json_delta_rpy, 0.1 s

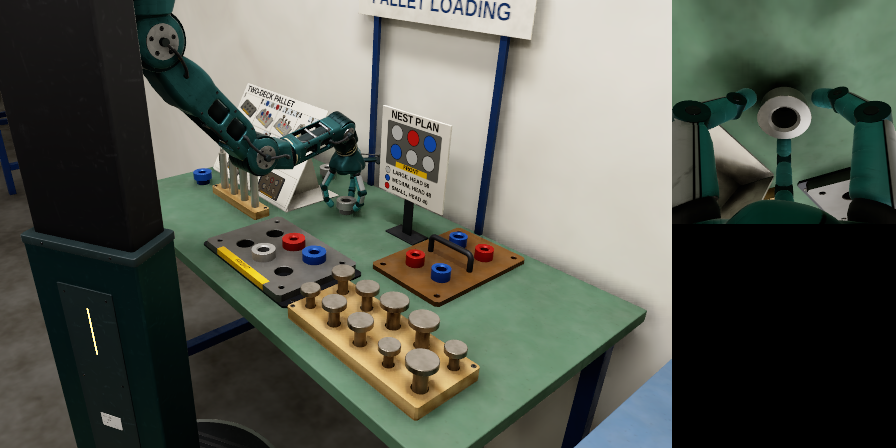R 584 -209 854, 0 0 -100, -100 0 0, 66, tips 0 -41 152, 36 21 152, -36 21 152. Base. Camera -803 -680 1511, 84 30 -45, 35 -94 1

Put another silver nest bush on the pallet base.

{"arm": {"grip": 0.36, "thumb": {"thumb_x": 0.0, "thumb_y": 5.0, "thumb_z": 0.0}, "index": {"index_x": -5.0, "index_y": -3.0, "index_z": 0.0}, "middle": {"middle_x": 5.0, "middle_y": -3.0, "middle_z": 0.0}}}
